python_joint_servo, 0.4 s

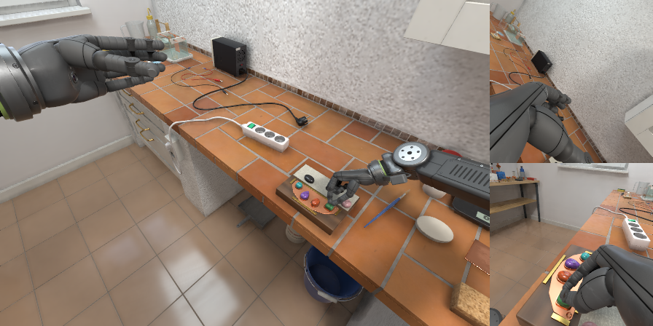R joints 73 71 -92 92 137 -54 -35, 457 -260 60, -39 43 -82, 72 69 2, 0, tips 13 34 103, 14 43 104, 5 37 60, -9 33 54, -18 33 49. L joints 68 59 -27 141 71 -59 130, 404 82 450, 15 -98 -11, -98 -16 11, 81, tips 13 10 103, 18 -89 104, 3 -89 105, -11 -90 102, -24 -88 86. Torso joints 730. Base. Camera 134 -6 542, 71 -5 -71, -7 -100 0
right.servo_j([1.266, 1.231, -1.602, 1.609, 2.384, -0.939, -0.615])
right.gripper.move(0.000)
right.move_thumb(0.013, 0.034, 0.103)
right.move_index(0.014, 0.043, 0.104)
right.move_middle(0.005, 0.037, 0.060)
right.move_ring(-0.009, 0.033, 0.054)
right.move_little(-0.018, 0.033, 0.049)
left.servo_j([1.184, 1.036, -0.469, 2.467, 1.233, -1.026, 2.272])
left.gripper.move(0.081)
left.move_thumb(0.013, 0.010, 0.103)
left.move_index(0.018, -0.089, 0.104)
left.move_middle(0.003, -0.089, 0.105)
left.move_ring(-0.011, -0.090, 0.102)
left.move_little(-0.024, -0.088, 0.086)
torso.move(0.730)
base.move(0.000, 0.000, 0.000)

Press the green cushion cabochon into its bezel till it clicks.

right.servo_j([1.236, 1.212, -1.602, 1.579, 2.395, -0.930, -0.649])
right.move_thumb(0.013, 0.032, 0.104)
right.move_index(0.013, 0.047, 0.105)
right.move_middle(0.005, 0.037, 0.063)
right.move_ring(-0.008, 0.033, 0.055)
right.move_little(-0.018, 0.033, 0.050)
left.servo_j([1.184, 1.032, -0.473, 2.462, 1.230, -1.026, 2.269])
